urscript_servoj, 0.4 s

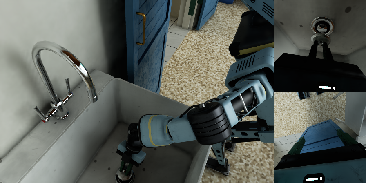R joints 162 -4 -73 65 -62 115 -99, 428 61 1111, 0 0 -100, 0 100 0, 110. L joints -17 113 7 93 66 -51 120, 443 659 632, 6 50 -87, -99 11 0, 19. Torso joints 243. Camera 247 922 1503, 31 -59 -74, -88 -48 1
servoj([2.8212, -0.0613, -1.2719, 1.1423, -1.0742, 2.0109, -1.7305]) # right
rq_move(0) # right
servoj([-0.2963, 1.9689, 0.1284, 1.6189, 1.1603, -0.8836, 2.0943]) # left
rq_move(210) # left
set_torso([0.243])

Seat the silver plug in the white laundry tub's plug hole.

servoj([-0.4540, 2.0093, 0.1926, 1.5682, 1.1442, -0.8177, 2.1606]) # left
rq_move(252) # left
